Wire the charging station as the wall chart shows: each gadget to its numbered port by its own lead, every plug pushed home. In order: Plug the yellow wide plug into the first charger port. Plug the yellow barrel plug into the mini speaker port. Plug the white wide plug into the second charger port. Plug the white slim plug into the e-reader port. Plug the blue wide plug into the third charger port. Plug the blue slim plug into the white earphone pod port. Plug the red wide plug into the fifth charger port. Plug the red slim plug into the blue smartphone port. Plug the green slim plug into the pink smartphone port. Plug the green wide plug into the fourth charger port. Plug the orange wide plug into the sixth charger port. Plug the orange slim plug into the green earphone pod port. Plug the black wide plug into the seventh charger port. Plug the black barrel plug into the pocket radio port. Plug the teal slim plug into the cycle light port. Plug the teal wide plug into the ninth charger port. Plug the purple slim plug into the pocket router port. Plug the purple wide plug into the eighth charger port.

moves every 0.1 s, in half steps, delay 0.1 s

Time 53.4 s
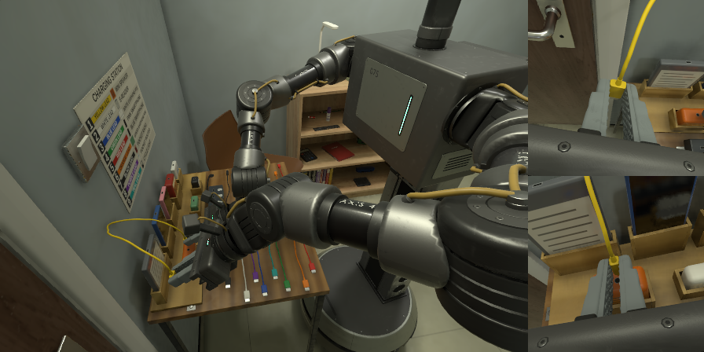C539 R438652367414550487485500599009e490578427 L452615318420560491497511599015e547547281

R501506498
R502508494
R502508494
R502508494
R501510496
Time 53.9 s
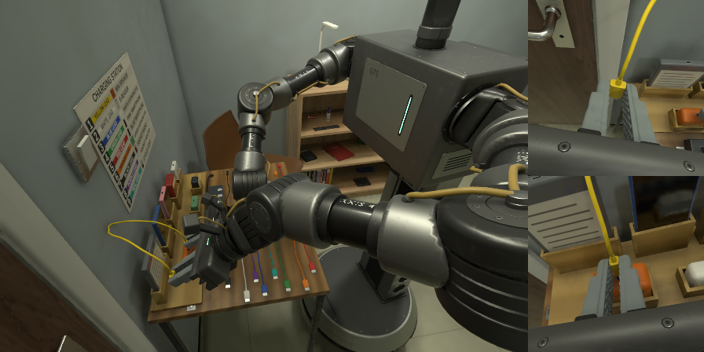C539 R438654366414550487485500599009e490579426 L452615318420560491497511599015e547547281

R501510498e498514506
R500510500e497516510
R499510502e497514510
R502512501
R502514501
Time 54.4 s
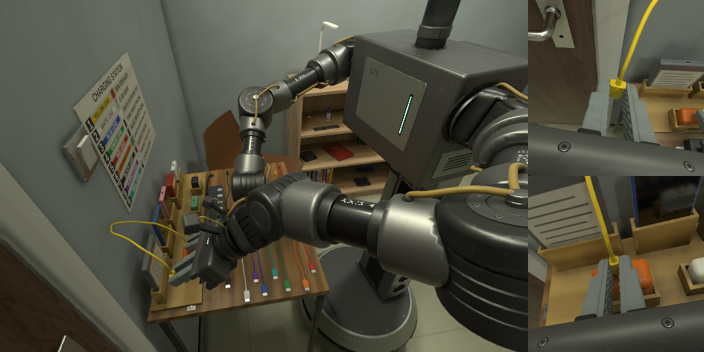C539 R438656366414550487485500599009e491583427 L452615318420560491497511599015e547546281

R500516500
R500520500
R500522500
R500526500501498496500
R500524500
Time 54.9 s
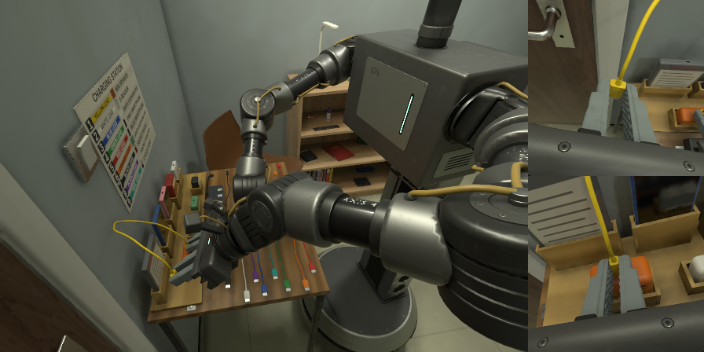C539 R438658366413548487485500599009e491584427 L453615318420560491497511599015e547547281

R498502499501500498500
R498502499501500496500
hold
hold
hold
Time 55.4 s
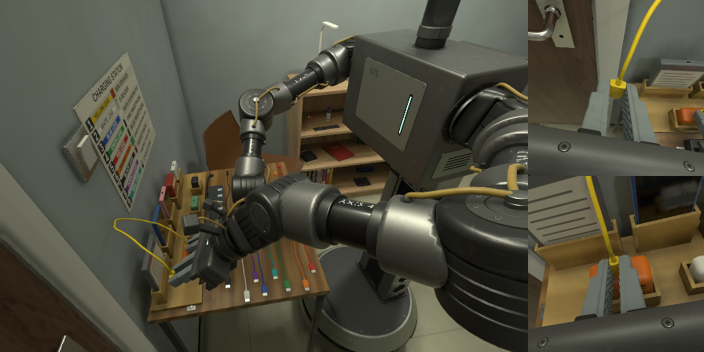C539 R438658366414549487485500599009e491584427 L452615318420560491497511599015e547547281

hold
R500504500501500498510
R502504501501500498507
hold
R500502500
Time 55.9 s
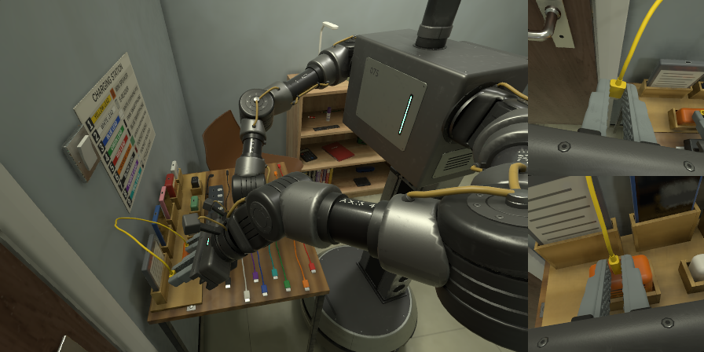C539 R439658366414550487485500599017e491584427 L452615318420560491497511599015e547546281

R504496501
R520482503
R533468509504498499500
R534462526518490495500
R528466543534484489500 L503504503
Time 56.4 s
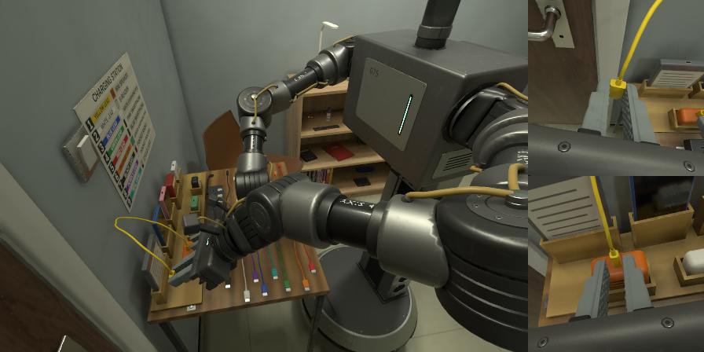C539 R443654367415551487483498599016e490583428 L452615318420560491497511599015e547546281

R513476558546478484500 L512520510502502501500
R503484563553476481500e478450525 L522542517506504500500
R499488570555474480500e482432520 L535564524510506501500
R501490571555472480500e488422513 L542578535511508499500
R501488579554472478500e488420520 L545584548510508501500
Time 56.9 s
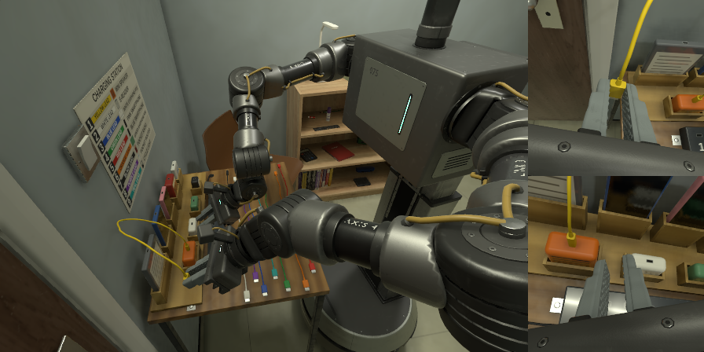C539 R446649382426567495460462584016e485571435 L458625322420561496500506600015e548552278

R504490584553474475500e489438526 L539580561510506501500
R503490592551474473500e490440530 L531574575
R505490595550472470500e491440533 L521562587504502499500
R507490602550472468500 L516556598
R514494606549472466500 L512552599
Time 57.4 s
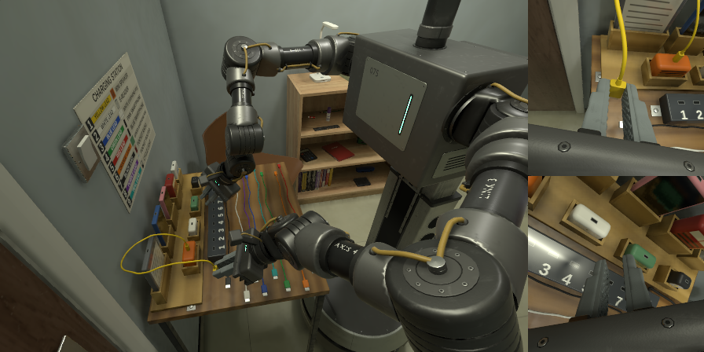C539 R447647404441580512432444547016e482554442 L466644340421561503504500600015e544567281

R517494611546472463500 L508548600499500502500
R518496613544472460500 L502548596499498502500
R521500618542474460500 L490546595500492506500e448560589
R524504621539476457500 L477542591500486508500e452564599
R529508620533478457500 L461536572499482512500e463562596
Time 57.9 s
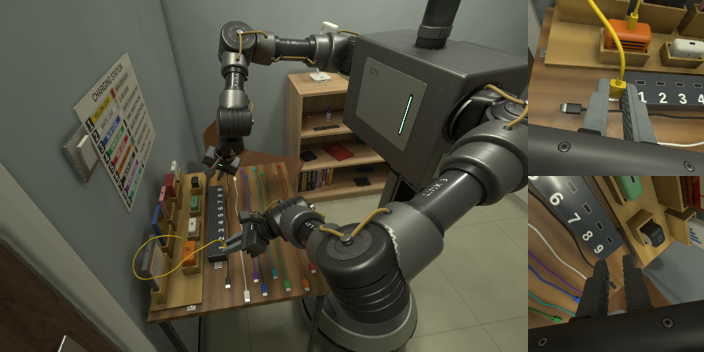C539 R451646430461587531411456510016e479547454 L466656363419559502502500600015e530582300

R531512619529480456500 L451532549498480514500e472550586
R535520613524484459500 L450524522500480515500
R533522598518488464500 L458514501499484510500
R529520576512492472500 L475506493
R519514551505494481500 L493500496499498502500
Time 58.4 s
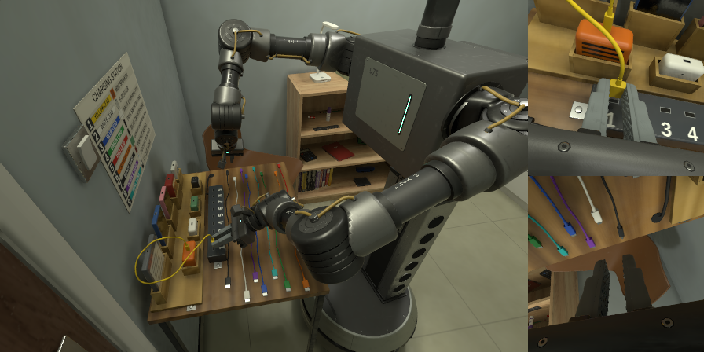C539 R459650459486587547401491488016e476548469 L455663374415551488486500599015e523593319

R511508526
hold
hold
hold
hold
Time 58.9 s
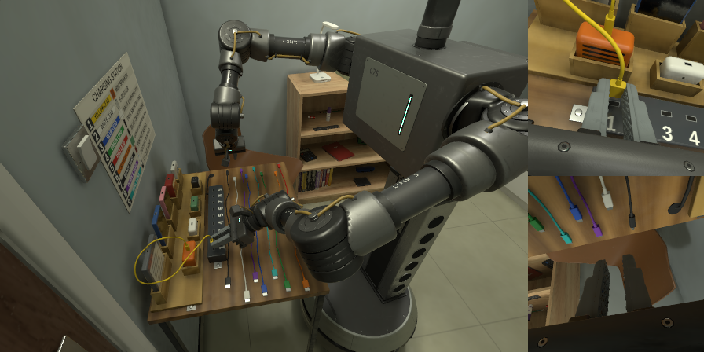C539 R461652466492587549401500485016e476549474 L454663374414550487485500599015e523593320

L499504502
L499508504
L498512506
L499512504
L499510504
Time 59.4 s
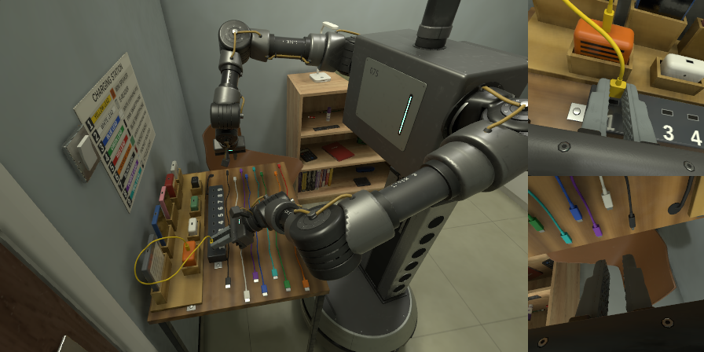C539 R461652466492587549401500485016e476549474 L454665374414550487485500599015e523594321

L499510502
L502512501
L502512499
L500512500
L500516500
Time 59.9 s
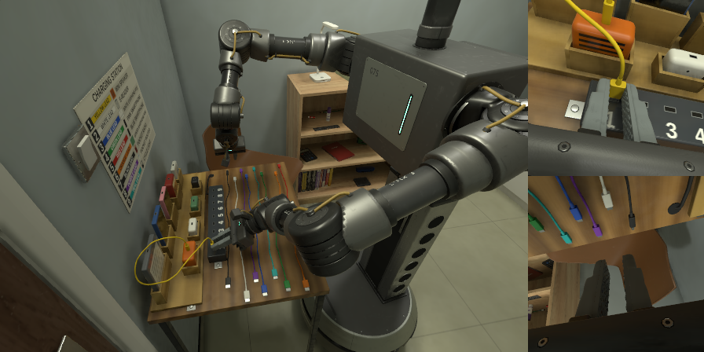C539 R461652466492587549401500485016e476549474 L454667374414549487485500599015e522594323

L500520500
L500522500
L500524500
L500522500
L500502500501500498500
